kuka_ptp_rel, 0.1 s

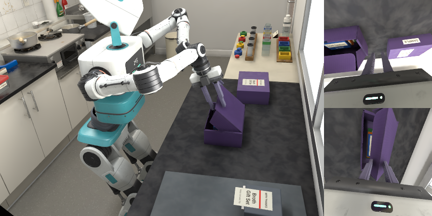R joints 109 21 -97 95 -92 83 -16, 529 -51 161, 35 0 -94, 94 1 35, 40. L joints 118 49 -118 132 53 -71 96, 508 190 139, 70 2 -71, -4 100 -1, 24. Torso joints 287. Base. Camera 674 -1188 832, -29 81 -51, 95 29 -8

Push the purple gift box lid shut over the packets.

R: PTP_REL {A1 0.07, A2 0.42, A3 -2.08, A4 5.91, A5 -6.47, A6 -0.89, A7 6.57}
R: GRIP(38.9)
L: PTP_REL {A1 0.03, A2 0.12, A3 -0.04, A4 0.09, A5 -0.06, A6 0.02, A7 0.01}
